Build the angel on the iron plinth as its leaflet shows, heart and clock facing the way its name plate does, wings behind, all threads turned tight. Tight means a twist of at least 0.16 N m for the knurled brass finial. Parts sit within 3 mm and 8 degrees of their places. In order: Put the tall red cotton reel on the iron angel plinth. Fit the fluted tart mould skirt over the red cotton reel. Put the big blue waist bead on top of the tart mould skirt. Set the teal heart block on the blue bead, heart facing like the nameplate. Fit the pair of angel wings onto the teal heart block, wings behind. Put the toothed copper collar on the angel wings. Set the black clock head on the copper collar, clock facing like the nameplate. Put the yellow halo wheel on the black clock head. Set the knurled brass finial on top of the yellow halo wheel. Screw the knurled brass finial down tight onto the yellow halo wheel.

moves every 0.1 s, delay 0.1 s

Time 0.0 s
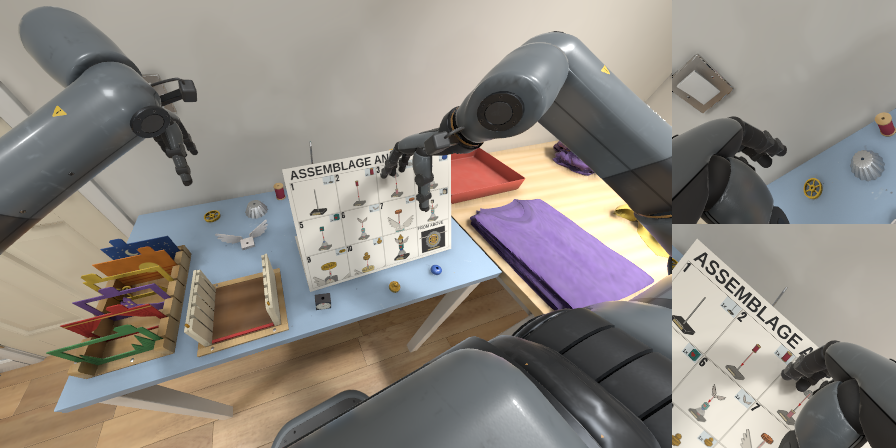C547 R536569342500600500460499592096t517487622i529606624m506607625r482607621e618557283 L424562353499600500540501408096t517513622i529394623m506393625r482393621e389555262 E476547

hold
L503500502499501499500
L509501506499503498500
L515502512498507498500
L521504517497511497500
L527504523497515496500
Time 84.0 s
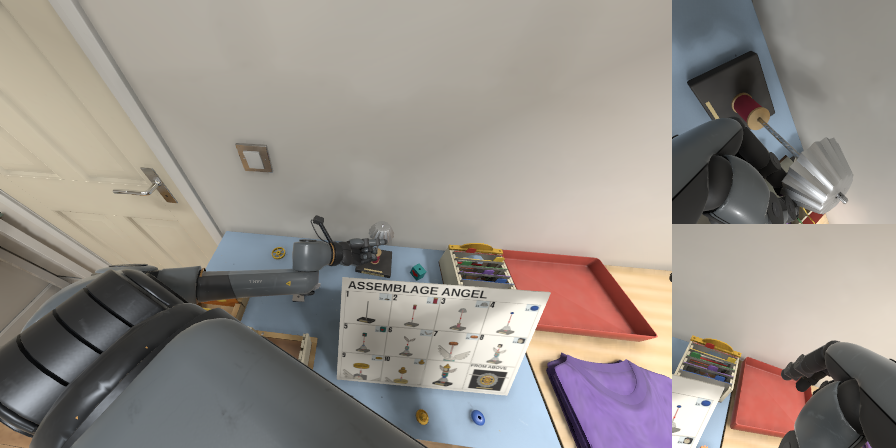C549 R610567272500600501549499587096t517487622i529606623m506607625r482607621e614556171 L534630346596476512480406471000t516460623i524451624m506455563r486457556e407597295 E529549

L500503500
L499503500
L499504500
L500505500
L500505499
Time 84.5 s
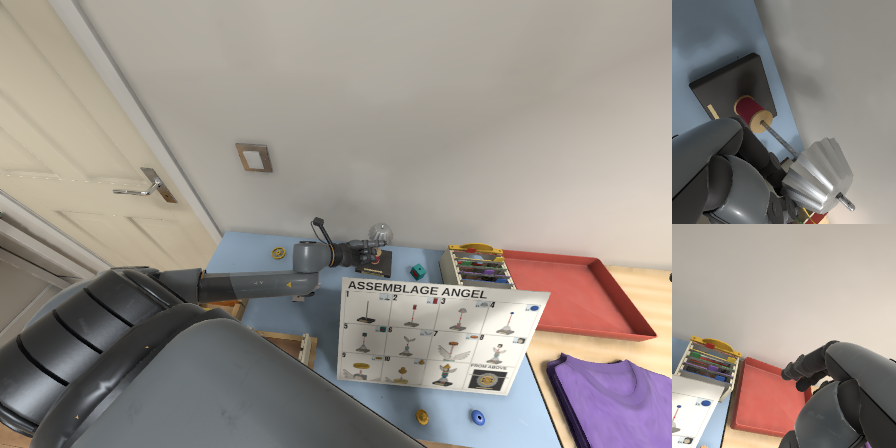C549 R610567272500600501549499587096t517487622i529606623m506607625r482607621e614556171 L534631346596476512480406471000t516460623i524451624m506455563r486457556e407598294 E529549

L500504499
L500502500
hold
hold
L500501500
L500505500
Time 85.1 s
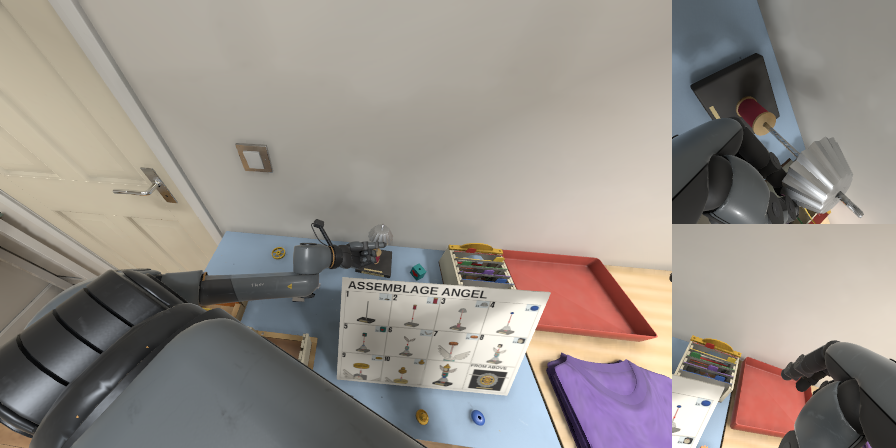C549 R610567272500600501549499587096t517487622i529606623m506607625r482607621e614556171 L534633346596476512480406471000t516460623i524451624m506455563r486457556e407599294 E529549

L499510500499500501500
L499514499498500503500
L499515499497500504500
L498515499496500505500
L498514499495500506500
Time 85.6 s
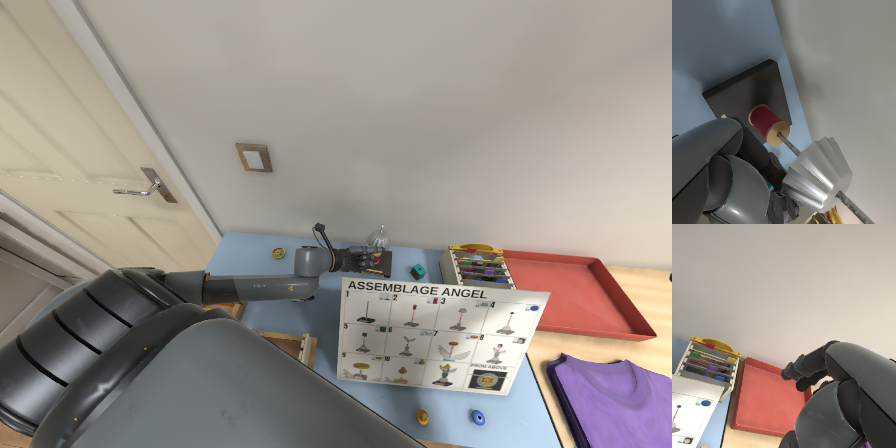C549 R610567272500600501549499587096t517487622i529606623m506607625r482607621e614556171 L534640346597481513485405474000t516460623i524451624m506455563r486457556e408599295 E529549

L498513499495500507500
L499513499495500506500
L499516499496500506500
L499518499497500505500
L499516499498500503500
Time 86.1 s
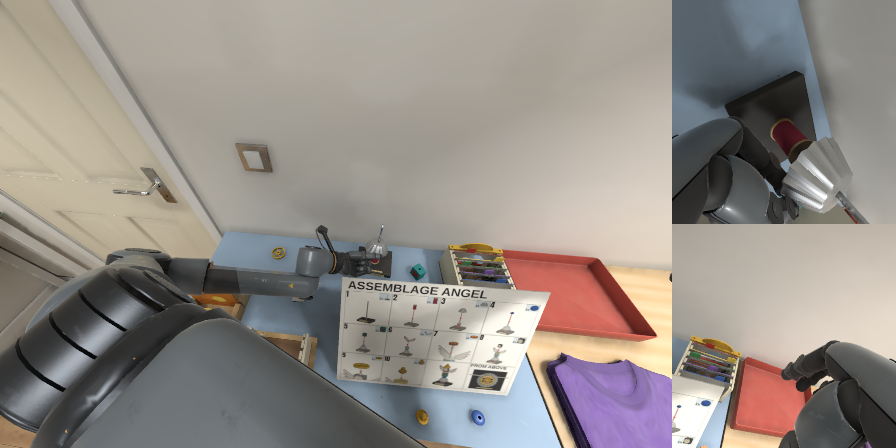C549 R610567272500600501549499587096t517487622i529606623m506607625r482607621e614556171 L533648345599493514495402482000t516460623i524451624m506455563r486457556e409595302 E529549

L500514499
L500511499
L500508500
L500504500
hold
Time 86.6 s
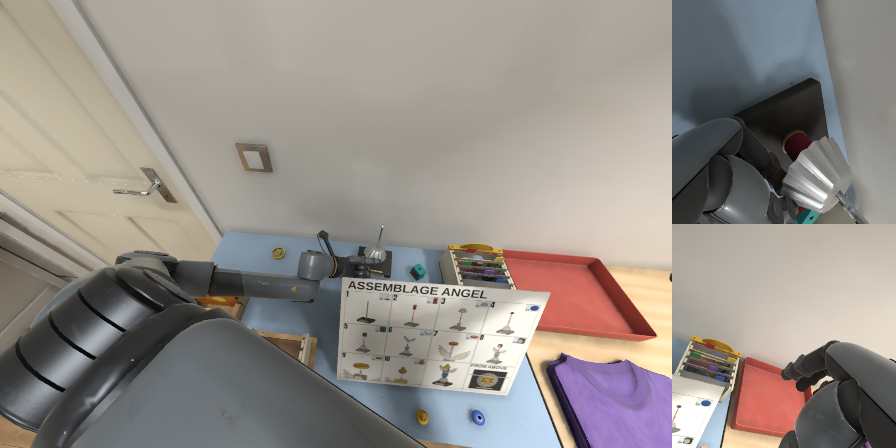C549 R610567272500600501549499587096t517487622i529606623m506607625r482607621e614556171 L533654345599495514497401484000t516460623i524451624m506455563r486457556e411597302 E529549

hold
hold
Lt506490497i499509496
L499500499t499500500i500501500
L499500498t500501500i500499500
L499500498t501502500i500499500
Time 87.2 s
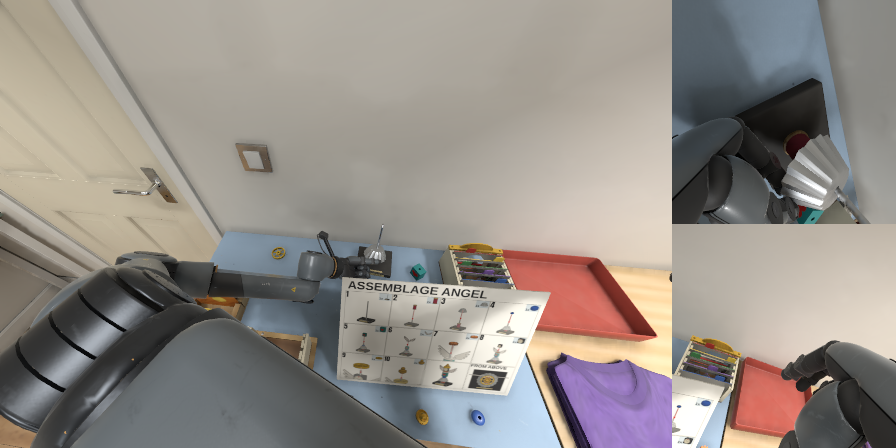C549 R610567272500600501549499587096t517487622i529606623m506607625r482607621e614556171 L533655345599495515497401484000t515461623i524450625m506455563r486457556e411597301 E529549

L500500498t501501500i500498500
L500500497t501501500i500495501
L500500497t502508499i502483501m500501504r500502504
L500499497t502515499i502475499m500502507r500503506
L499499497t501512500i502480499m500501508r500502508
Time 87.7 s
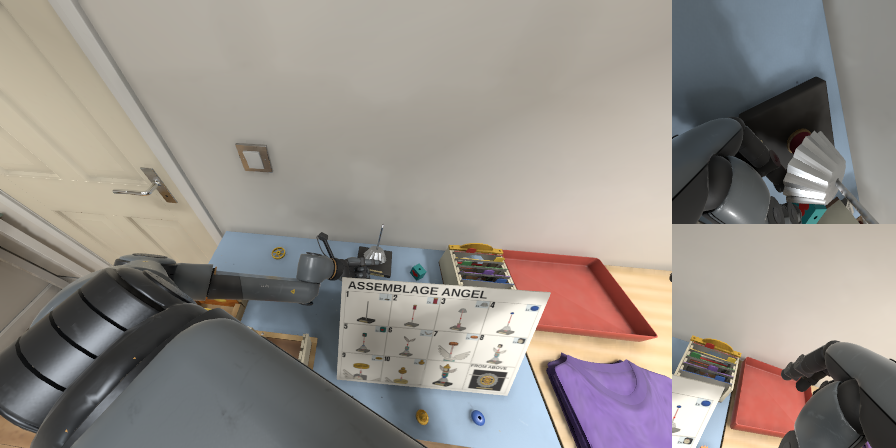C549 R610567272500600501549499587096t517487622i529606623m506607625r482607621e614556170 L533655343599495515497401484002t516468623i524442626m506456565r487458558e411597300 E529549

L499500498t500504501i500494499m500500506
L499500497i500503501m500499505r500500504
L499500497
L499500496r500500502
L500500496
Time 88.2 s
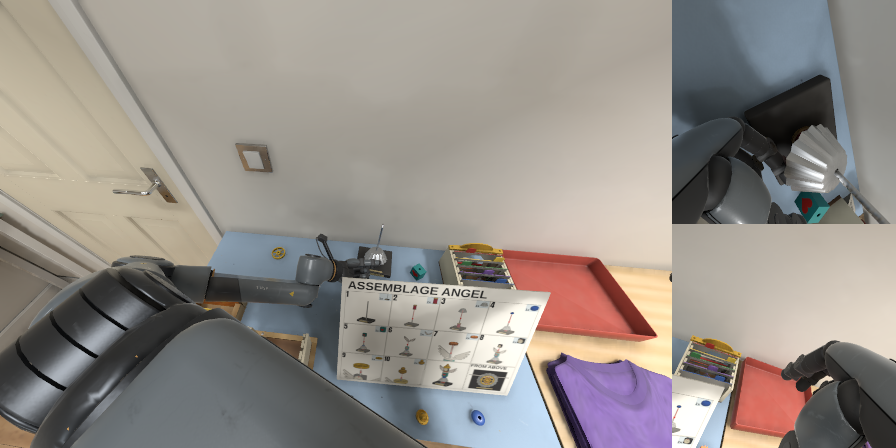C549 R610567272500600501549499587096t517487622i529606623m506607625r482607621e614556171 L532655342599495515497401484015t517475624i525432625m506456574r487460566e410598299 E529549

L500500496
L499500496
L499500495
L499500495
L499499494
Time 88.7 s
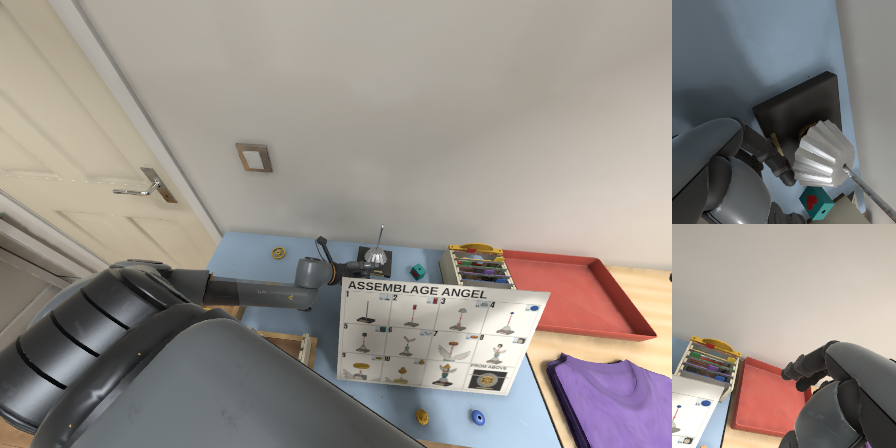C549 R610567272500600501549499587096t517487622i529606623m506607625r482607621e614556171 L532655340599495515497401484014t517475624i525433625m506456574r487460567e410598298 E529549

L499498493
L498497493
L498496493
L499493494
L499491495
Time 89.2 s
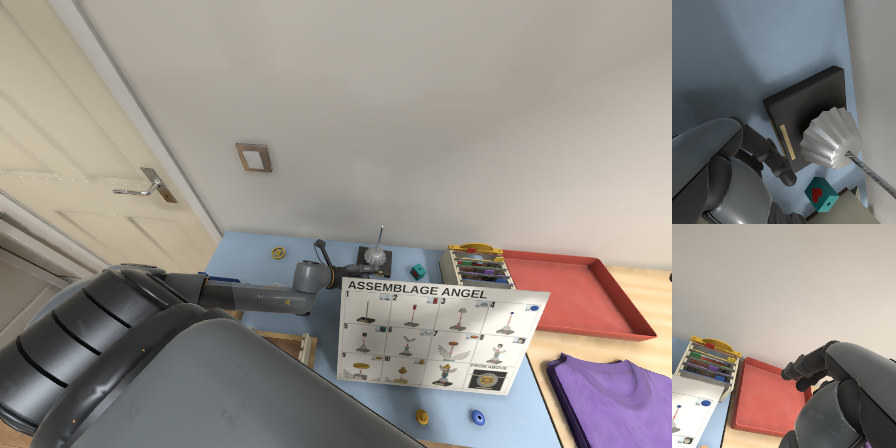C549 R610567272500600501549499587096t517487622i529606623m506607625r482607621e614556171 L531653336599495515497401484014t517475624i525433625m506456574r487460567e408598296 E529549

L499488497
L499485498
L500484499
L500484500
L500486500
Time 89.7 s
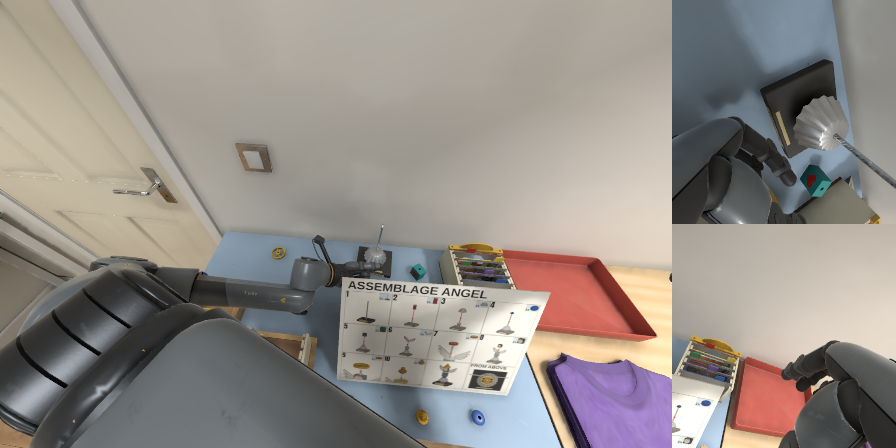C549 R610567272500600501549499587096t517487622i529606623m506607625r482607621e614556171 L531646335599495515497401484014t517475624i525433625m506456574r487460567e405594297 E529549

L500490500
L500495500
hold
L500500500
hold
E498500
E481506
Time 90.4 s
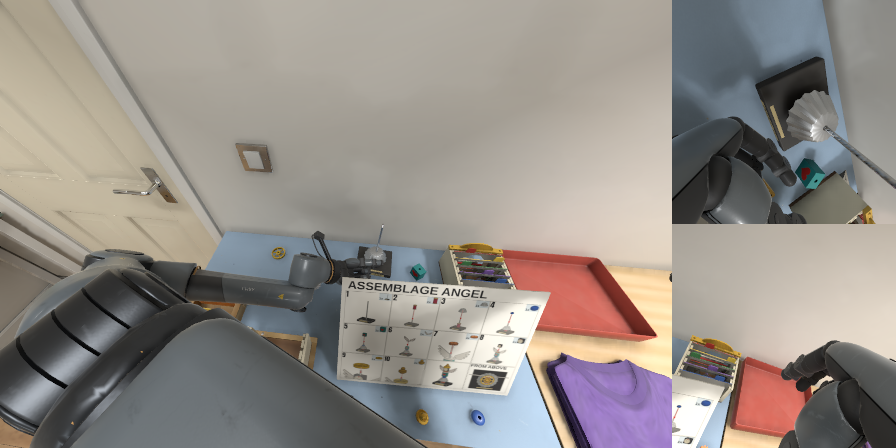C549 R610567272500600501549499587096t517487622i529606623m506607625r482607621e614556171 L531642335599495515497401484014t517475624i525433625m506456574r487460567e404591299 E529549

E451516
E418527
E395535
E390537
E406531
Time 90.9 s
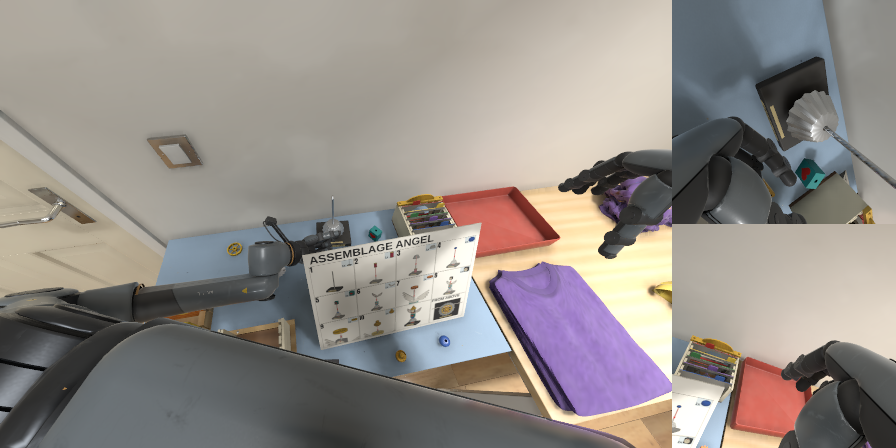C556 R590565308500600501516499599096t517487622i529606623m506607625r482607621e628554214 L494640340588495547503401484014t517475624i525433625m506456574r487460567e387589263 E509556

E439521
hold
hold
hold
hold
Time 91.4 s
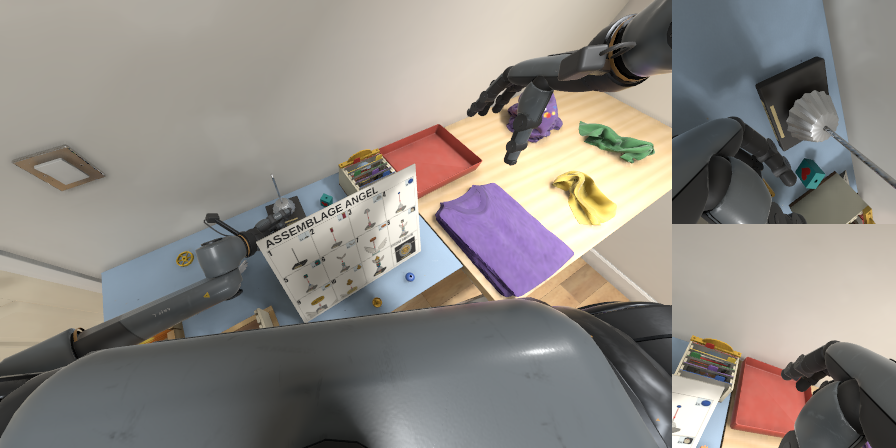C561 R567564331500600501489499599096t517487622i529606623m506607625r482607621e629552250 L466639336572495569507401485014t517475624i525433625m506456574r487460567e384588233 E493561

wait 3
Rm500495500r500499500
Rm500471496r502482501
Rm500447478r504452490
Ri500499500m500448461r505439462
Rm500469457r503457451
Rr501483463
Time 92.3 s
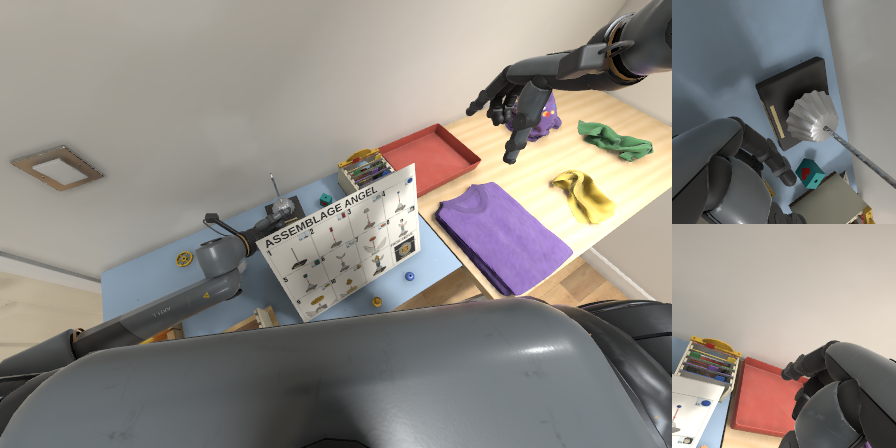C561 R566564331500600501489499599076t517487622i529605624m506555603r486557609e628552251 L466639336572495569507401485014t517475624i525433625m506456574r487460567e384588233 E493561

Rr500497481
Rm500499496r500500492
R500501500t500502501i499494502r500500495 L500499500t500501500i500499500
R500507499499500501500t500507502i499487502m500500499 L497495501498499501500t500507500i500493500
R500514498498500502500t500511502i499485501 L493490503496497502500t500509500i501491500e493489504
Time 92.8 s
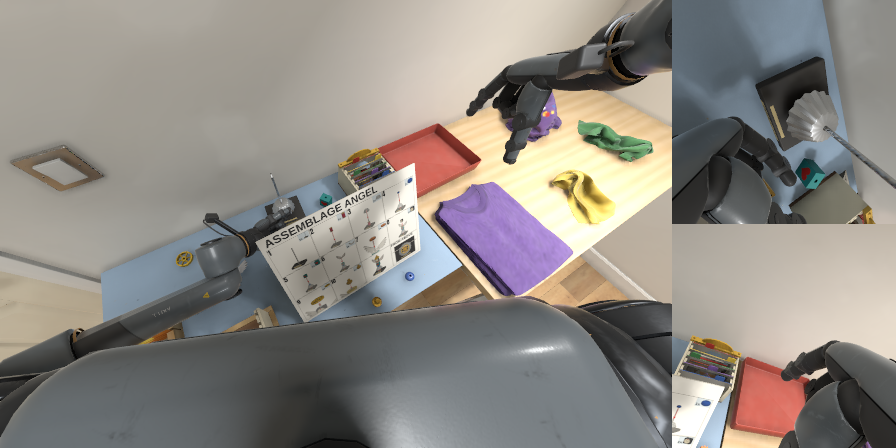C561 R566564331500600501489499599070t517488622i529604624m506544575r487540568e628552251 L466639336572495569507401485014t517475624i525433625m506456574r487460567e384588233 E493561

R500523497497501503500t500511501i499489500 L485489505493493503500e491483506
R500532496496501504500t500512500i499491499 L477490506489489505500
R500540493496501505500t500510500i499489500 L470493506485484507500
R500547491496502505500t500511500i499489500 L466495506482480507500
R500551487496503506500t500511500i500495500 L465496503480478507500
